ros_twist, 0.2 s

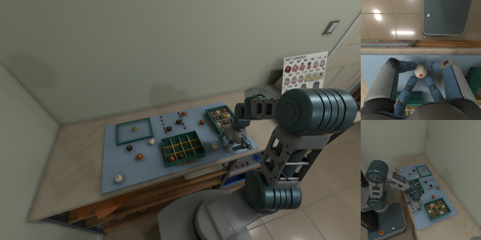R 352 -239 41, 0 1 -100, 70 72 1, 36, tips 0 -28 157, 28 0 157, 0 27 158, -27 0 157. Base. Camera 17 140 705, 66 -20 -73, -29 -96 0

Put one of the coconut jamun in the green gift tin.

twist: {linear: {x: 0.000, y: 0.000, z: 0.000}, angular: {x: 0.00, y: 0.00, z: 0.00}}
gripper: {position: 0.027}
thumb: {thumb_x: 0.000, thumb_y: 0.025, thumb_z: 0.000}
index: {index_x: -0.023, index_y: 0.000, index_z: 0.000}
middle: {middle_x: 0.000, middle_y: -0.026, middle_z: 0.000}
ring: {ring_x: 0.017, ring_y: 0.000, ring_z: 0.000}
cmd_vel: {linear: {x: 0.000, y: 0.000}, angular: {z: 0.00}}
